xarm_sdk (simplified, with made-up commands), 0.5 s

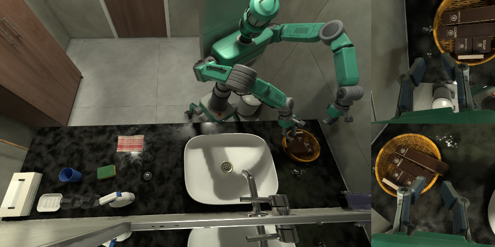R 612 -92 953, 66 8 -74, -15 -96 -24, 29. L 693 122 975, 34 -10 -94, -36 -93 -4, 29. Base. Camera 551 -796 1845, -35 26 -90, 58 82 1
right.set_servo_cartesian([611.8, -91.8, 952.7, -162.4, -38.7, -19.8])
right.set_gripper_position(209)
left.set_servo_cartesian([693.1, 122.2, 975.1, -177.8, -20.6, -22.1])
left.set_gripper_position(210)
base.move(0.0, 0.0, 0.0)

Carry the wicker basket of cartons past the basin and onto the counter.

right.set_servo_cartesian([627.7, -73.0, 919.3, -170.1, -26.7, -38.1])
left.set_servo_cartesian([719.4, 110.3, 920.0, -182.4, -26.4, -16.2])
base.move(0.0, -0.1, 0.0)
